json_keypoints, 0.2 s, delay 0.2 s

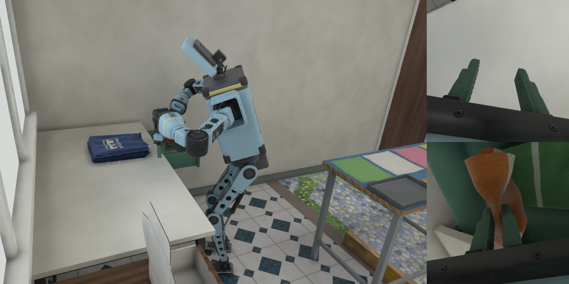R 410 -344 821, 24 -50 -84, -35 76 -55, 11. L 368 315 981, 1 0 -100, 17 99 1, 49. Base. Camera 147 1921 1769, -3 -91 -40, -100 0 6
{"right": {"points": [381.1, -284.3, 921.4, 415.0, -355.7, 829.7, 404.2, -332.0, 812.6]}, "left": {"points": [366.7, 314.9, 1100.8, 373.5, 349.7, 981.1, 362.0, 281.2, 980.6]}, "base": [0.0, 0.0, 0.000]}

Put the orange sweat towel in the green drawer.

{"right": {"points": [370.4, -261.1, 899.2, 403.9, -332.9, 808.2, 395.0, -313.5, 793.3]}, "left": {"points": [366.8, 315.0, 1100.8, 373.5, 349.7, 981.0, 362.0, 281.3, 980.6]}}
